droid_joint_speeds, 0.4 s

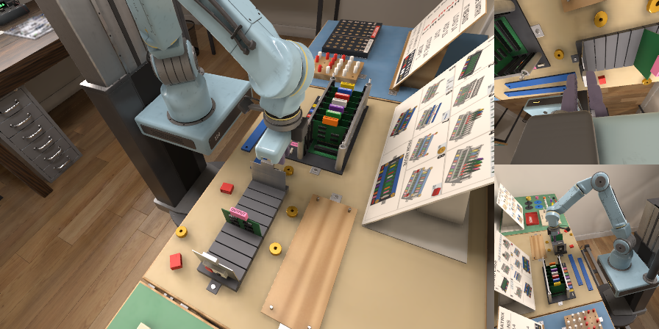R joints 53 28 38 111 -36 57 -20, 475 -186 138, 1 3 -100, -1 -100 -3, 14. Torso joints 460. Base. Camera 629 -546 567, -37 53 -76, 88 46 -11

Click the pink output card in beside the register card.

[0.39, 0.13, -0.10, -0.24, 0.00, 0.14, -0.61, 0.81, 0.000, 0.000, 0.000, 0.000]
